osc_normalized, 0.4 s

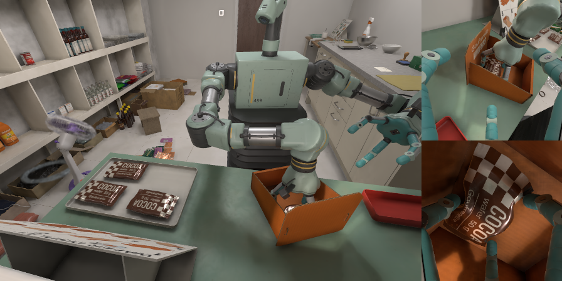R 539 19 25, 17 5 -99, -95 -25 -17, 93, tips 0 -55 147, 47 27 147, -47 27 147. L 487 187 205, 46 -82 -34, -55 -56 62, 119, tips 0 68 147, 59 -34 147, -58 -34 147. Base. Camera 910 -205 527, -82 -5 -56, -4 100 -3

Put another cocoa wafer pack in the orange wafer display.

[-0.020, -0.008, 0.150, 0.000, 0.000, 0.000, -0.31, 0.000, 0.000, 0.000, 0.000, 0.000, 0.000, 0.000, 0.000, 0.000, 0.000, 0.000, 0.000, 0.000, 0.000, 0.000, -0.68, 0.000, 0.000, 0.000, 0.000, 0.000, 0.000, 0.000, 0.000, 0.000, 0.000, 0.000, 0.000]
